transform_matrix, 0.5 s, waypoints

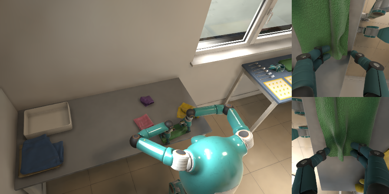R 398 -64 25, 0 -1 -100, 99 11 0, 51, tips 0 -35 145, 12 34 147, -12 33 147. L 346 153 25, 0 1 -100, -100 -10 0, 52, tips 0 35 146, 12 -34 146, -12 -33 147. Base. Camera -375 673 1567, 60 -26 -76, -32 -94 7
right matrix: -0.108 0.994 -0.001 0.398 0.994 0.108 -0.007 -0.064 -0.007 -0.002 -1.000 0.025; gripper: 0.051; thumb: 0.000 -0.035 0.145; index: 0.012 0.034 0.147; middle: -0.012 0.033 0.147
left matrix: 0.100 -0.995 0.003 0.346 -0.995 -0.100 0.012 0.153 -0.011 -0.004 -1.000 0.025; gripper: 0.052; thumb: 0.000 0.035 0.146; index: 0.012 -0.034 0.146; middle: -0.012 -0.033 0.147
base: 0.000 0.000 0.000

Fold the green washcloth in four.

right matrix: -0.108 0.994 -0.002 0.398 0.994 0.108 -0.007 -0.064 -0.007 -0.002 -1.000 0.025; gripper: 0.032; thumb: 0.000 -0.025 0.145; index: 0.012 0.024 0.147; middle: -0.012 0.022 0.147
left matrix: 0.100 -0.995 0.002 0.350 -0.995 -0.100 0.012 0.153 -0.011 -0.003 -1.000 0.025; gripper: 0.032; thumb: 0.000 0.025 0.145; index: 0.012 -0.024 0.146; middle: -0.012 -0.024 0.147
